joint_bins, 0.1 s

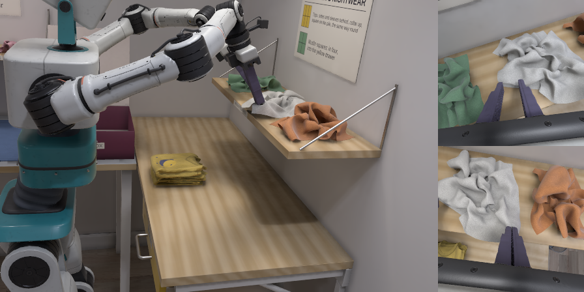R joints 115 14 -89 74 -91 90 -120, 593 -46 1193, 45 1 -89, 0 -100 -1, 2. L joints 121 37 -102 90 -93 66 -136, 638 152 1193, 63 -14 -76, -22 -98 0, 33. Torso joints 393. Base. Camera 143 -1171 1504, 27 89 -36, 96 -26 9

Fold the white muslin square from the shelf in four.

128 128 128 128 128 128 128 8 123 132 131 125 133 121 108 60 128 128 128 128
